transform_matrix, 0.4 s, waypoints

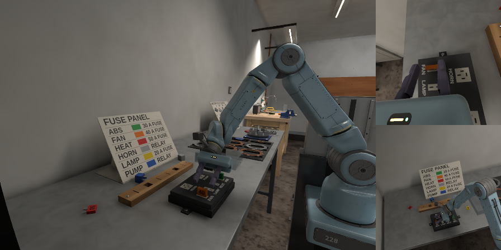R 383 -408 81, 83 0 -56, 2 -100 4, 39. Base. Camera 842 -182 323, -85 -49 -16, -50 86 2
matrix: 0.562 0.023 0.827 0.383 0.043 -0.999 -0.002 -0.408 0.826 0.037 -0.563 0.081; gripper: 0.039
base: 0.000 0.000 0.000

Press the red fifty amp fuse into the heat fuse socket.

matrix: 0.570 0.367 0.735 0.409 0.474 -0.877 0.070 -0.438 0.671 0.309 -0.674 0.105
